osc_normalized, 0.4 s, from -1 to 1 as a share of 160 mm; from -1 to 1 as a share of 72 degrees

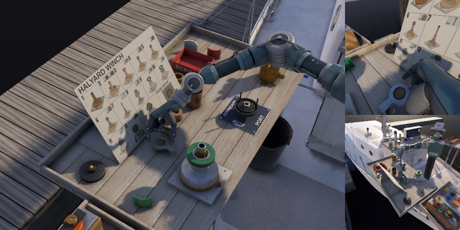R 668 -198 44, -1 66 -75, 100 3 1, 42, tips 15 8 124, 15 86 125, 7 44 74, -10 40 66, -21 39 60. Base. Camera 584 729 1094, 3 -70 -71, -100 -6 1

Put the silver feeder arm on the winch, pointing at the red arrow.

[0.000, 0.021, -0.063, 0.000, 0.000, 0.000, 0.34, 0.000, 0.019, 0.000, 0.000, -0.034, 0.000, 0.000, 0.000, 0.000, 0.000, 0.000, 0.000, 0.000, 0.000, 0.000, 0.000, 0.000, 0.000]
